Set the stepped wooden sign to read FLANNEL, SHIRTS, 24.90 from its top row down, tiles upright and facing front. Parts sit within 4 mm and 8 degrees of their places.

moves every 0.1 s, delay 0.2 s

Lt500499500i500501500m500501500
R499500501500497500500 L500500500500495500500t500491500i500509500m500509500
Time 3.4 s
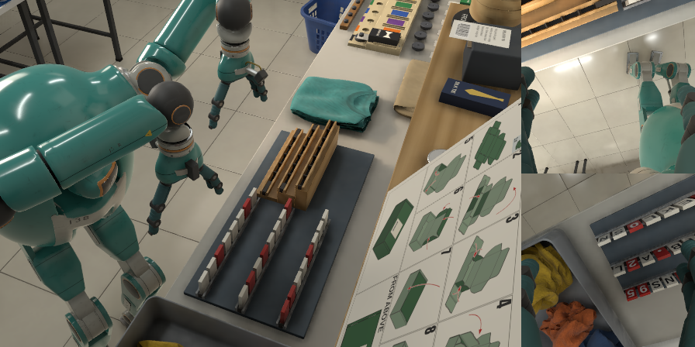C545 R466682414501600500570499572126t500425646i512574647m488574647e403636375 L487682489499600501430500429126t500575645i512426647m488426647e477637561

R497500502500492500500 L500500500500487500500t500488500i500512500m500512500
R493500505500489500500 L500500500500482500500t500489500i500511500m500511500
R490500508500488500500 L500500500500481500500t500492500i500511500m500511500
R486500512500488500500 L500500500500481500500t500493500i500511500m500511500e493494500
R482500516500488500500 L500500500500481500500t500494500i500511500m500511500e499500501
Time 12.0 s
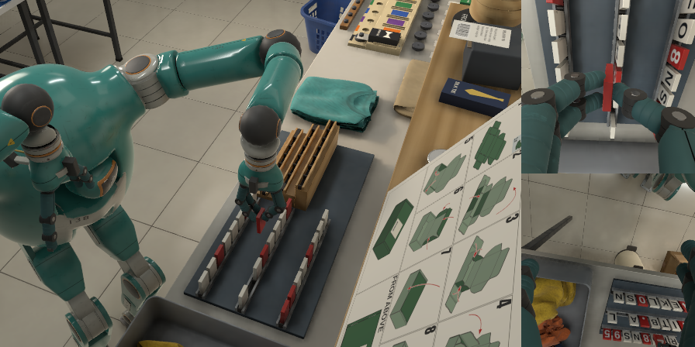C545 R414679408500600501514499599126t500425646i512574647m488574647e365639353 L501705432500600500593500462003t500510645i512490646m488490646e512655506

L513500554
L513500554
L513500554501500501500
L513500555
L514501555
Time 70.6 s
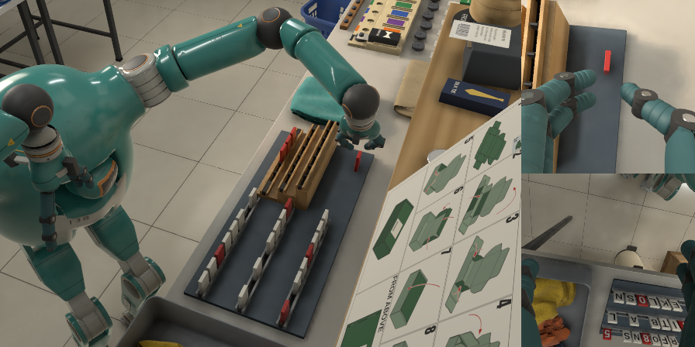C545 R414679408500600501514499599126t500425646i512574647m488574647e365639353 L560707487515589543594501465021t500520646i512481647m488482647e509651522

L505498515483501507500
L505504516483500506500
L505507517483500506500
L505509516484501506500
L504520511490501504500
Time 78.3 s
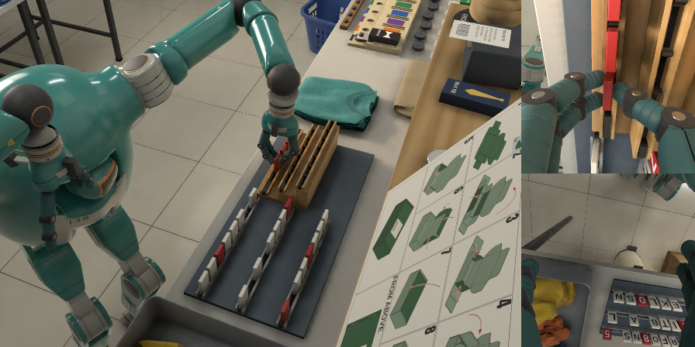C545 R414679408500600501514499599126t500425646i512574647m488574647e365639353 L511724493496600502592504462005t500512646i512489647m488489647e490659563

L500492499t500507500i500493500m500493500
L499485497
L494479487500500499500
L488476475t500501500
L482481463
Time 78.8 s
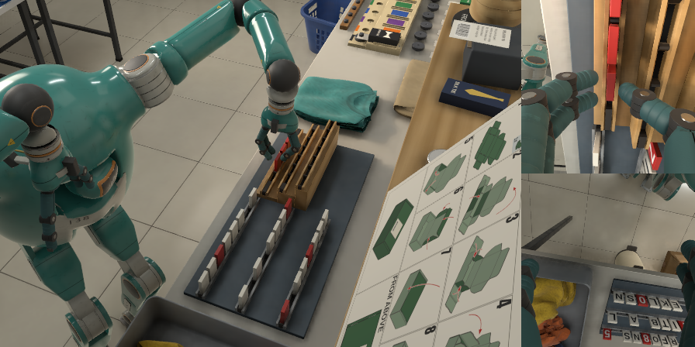C545 R414679408500600501514499599126t500425646i512574647m488574647e365639353 L511720492496600502592504462019t500519646i512482647m488482647e490659562

L479488455499500500500
L477495451
L477500451499499499500e520483453
L477504452
L477505452
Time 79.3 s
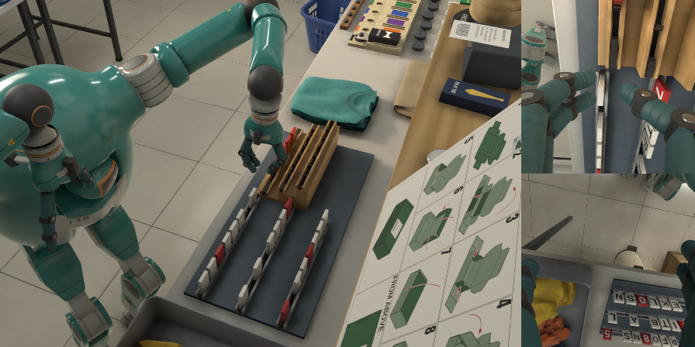C545 R414679408500600501514499599126t500425646i512574647m488574647e366639353 L500713470497600501592503461021t500520646i512481647m488481647e501654546

L477508452
L477509452499500500500
L477509452499500499500e503491444
L477508453
L479507455
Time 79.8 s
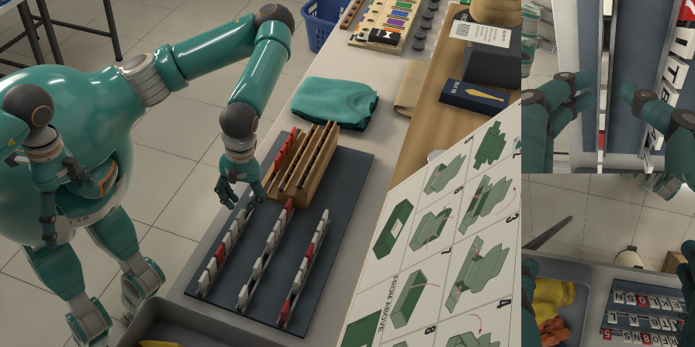C545 R414679408500600501514499599126t500425646i512574647m488574647e366639353 L488717444498600501593502462021t500520646i512481647m488481647e508647518

L481507459499500499500
L486506470
L491503482
L496501492
hold
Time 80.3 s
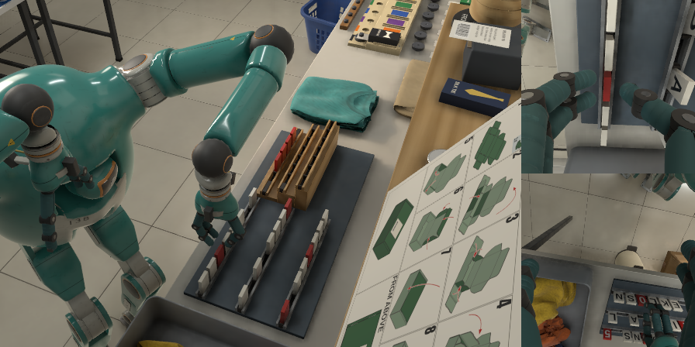C545 R414679408500600501514499599126t500425646i512574647m488574647e366639353 L478720423500600501593501462021t500520646i512481647m488481647e507646491

hold
hold
L500508500t500495500i500506500m500506500
L500516500499501500500
L499518500t500495500i500506500m500506500e501504497
L500514500500500500500t500495500i500506500m500506500
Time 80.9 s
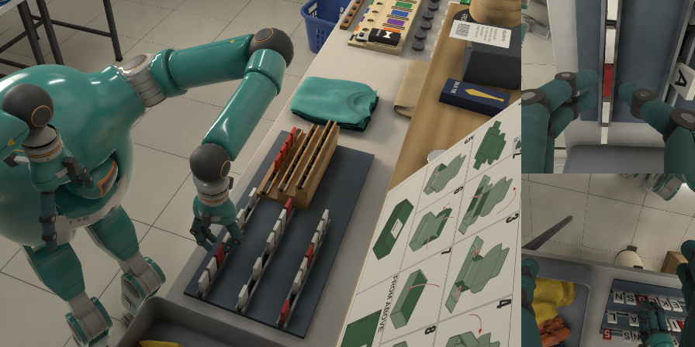C545 R414679408500600501514499599126t500425646i512574647m488574647e366639353 L478723422500600500593500462016t500517646i512484647m488484647e506646489

L500508500t500495500i500506500m500506500
Lt500495500i500506500m500506500
Lt500499499i500502499m500502499
Lt500493497i500506497m500506497
Lt500487493i500510495m500510495
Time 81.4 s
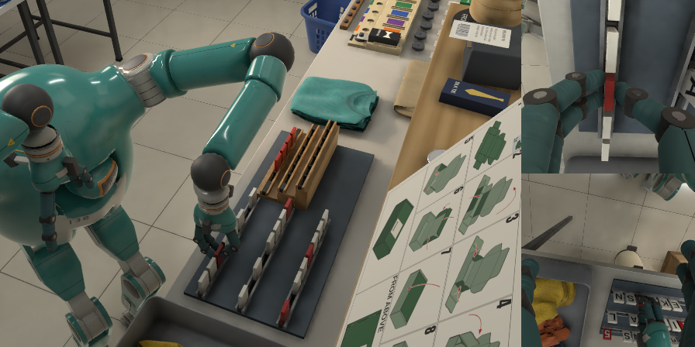C545 R414679408500600501514499599126t500425646i512574647m488574647e365639353 L478727422500600500592500462005t500512646i512490648m488490648e507648488

L500499500t500483492i500512494m500513494
L500493500
L500484500i500512495
L500471500
L501462502
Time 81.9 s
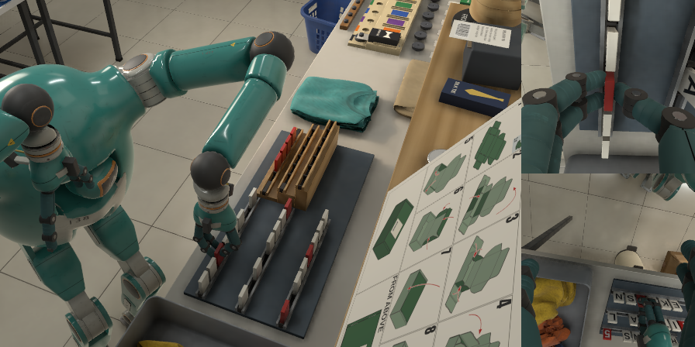C545 R414679408500600501514499599126t500425646i512574647m488574647e365639353 L478726422500600500592500462003t500511645i512491646m488491647e507648488

L506463512500500501500
L512471525
L518482538501500501500
L523489546501500501500
L524494549e501505556
